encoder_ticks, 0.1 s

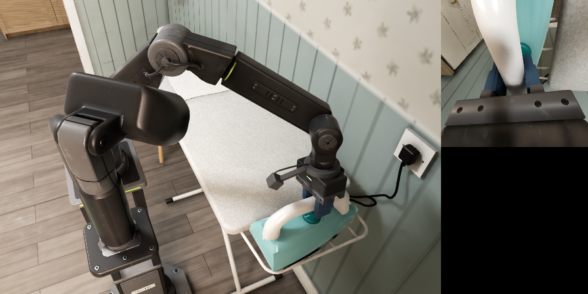R joints 34 40 78 -10 57 -30, 412 -365 980, 0 -18 -98, -2 98 -18, 29. Camera 37 -702 1599, 28 66 -70, 92 -39 0
2432,2502,2936,1932,2694,1712,29

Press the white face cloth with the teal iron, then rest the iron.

2432,2506,2938,1932,2688,1713,56
